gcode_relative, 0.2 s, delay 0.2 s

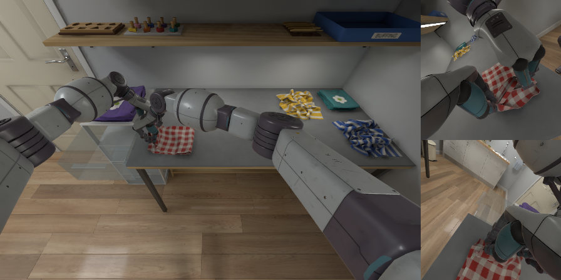R 706 300 877, 0 -1 -100, 7 100 -1, 0, tips 20 39 152, 30 57 153, 7 60 154. L 823 315 877, -2 -1 -100, -2 100 -1, 0, tips 22 -42 154, 29 -61 154, 4 -58 153. Base. Head 0 49. Camera 161 0 1494, 66 0 -75, 0 -100 0

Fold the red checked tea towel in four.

T1 G91 G1 X0.1 Y-0.3 Z0.4
T2 G91 G1 X0.2 Y0.2 Z0.7
